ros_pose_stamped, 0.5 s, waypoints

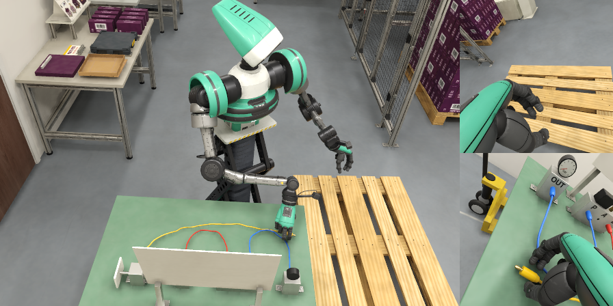R 466 -77 15, 1 6 -100, 66 -75 -4, 27, tips 15 26 124, 24 67 125, 6 67 125, -10 40 66, -21 39 59. L 377 293 134, 29 -11 -95, 4 -99 12, 27, tips 15 -26 124, 23 -68 125, 6 -68 125, -10 -40 66, -22 -39 59. Base. Camera 1204 -874 1380, -63 42 -66, 53 85 3
right_pose: {position: {x: 0.4660, y: -0.0772, z: 0.0155}, orientation: {x: -0.935, y: -0.354, z: -0.013, w: 0.024}}
right_gripper: {position: 0.0267}
right_thumb: {thumb_x: 0.0149, thumb_y: 0.0256, thumb_z: 0.1240}
right_index: {index_x: 0.0241, index_y: 0.0675, index_z: 0.1249}
right_middle: {middle_x: 0.0056, middle_y: 0.0671, middle_z: 0.1247}
right_ring: {ring_x: -0.0101, ring_y: 0.0399, ring_z: 0.0660}
right_little: {little_x: -0.0211, little_y: 0.0391, little_z: 0.0593}
left_pose: {position: {x: 0.3769, y: 0.2933, z: 0.1342}, orientation: {x: 0.987, y: 0.029, z: 0.146, w: 0.058}}
left_gripper: {position: 0.0269}
left_thumb: {thumb_x: 0.0154, thumb_y: -0.0258, thumb_z: 0.1240}
left_index: {index_x: 0.0235, index_y: -0.0678, index_z: 0.1250}
left_middle: {middle_x: 0.0060, middle_y: -0.0676, middle_z: 0.1250}
left_ring: {ring_x: -0.0099, ring_y: -0.0404, ring_z: 0.0658}
left_little: {little_x: -0.0217, little_y: -0.0393, little_z: 0.0591}
base: {forward: 0.0000, left: 0.0000, turn_left: 0.000}

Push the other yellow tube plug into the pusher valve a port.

right_pose: {position: {x: 0.4648, y: -0.0768, z: 0.0070}, orientation: {x: -0.935, y: -0.355, z: -0.014, w: 0.026}}
right_gripper: {position: 0.0238}
right_thumb: {thumb_x: 0.0148, thumb_y: 0.0286, thumb_z: 0.1250}
right_index: {index_x: 0.0240, index_y: 0.0652, index_z: 0.1258}
right_middle: {middle_x: 0.0066, middle_y: 0.0658, middle_z: 0.1259}
right_ring: {ring_x: -0.0103, ring_y: 0.0408, ring_z: 0.0657}
right_little: {little_x: -0.0215, little_y: 0.0392, little_z: 0.0587}
left_pose: {position: {x: 0.3772, y: 0.2932, z: 0.1340}, orientation: {x: 0.987, y: 0.029, z: 0.146, w: 0.058}}
left_gripper: {position: 0.0268}
left_thumb: {thumb_x: 0.0158, thumb_y: -0.0259, thumb_z: 0.1240}
left_index: {index_x: 0.0233, index_y: -0.0676, index_z: 0.1250}
left_middle: {middle_x: 0.0059, middle_y: -0.0671, middle_z: 0.1251}
left_ring: {ring_x: -0.0099, ring_y: -0.0404, ring_z: 0.0659}
left_little: {little_x: -0.0208, little_y: -0.0396, little_z: 0.0588}
base: {forward: 0.0000, left: 0.0002, turn_left: 0.001}
